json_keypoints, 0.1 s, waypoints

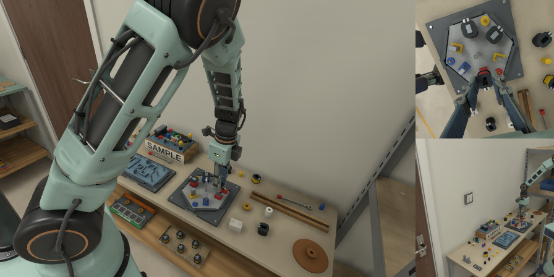R 440 69 931, 0 0 -100, 94 34 0, 29. Base. Camera 58 -297 1467, 54 63 -56, 78 -62 6
{"arm": {"points": [439.3, 69.1, 1050.6, 416.9, 60.9, 930.5, 462.6, 77.6, 930.7]}, "base": [0.0, 0.0, 0.000]}

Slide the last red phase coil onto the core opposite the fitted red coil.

{"arm": {"points": [439.3, 69.0, 1045.6, 419.1, 61.9, 925.5, 460.4, 76.5, 925.7]}}
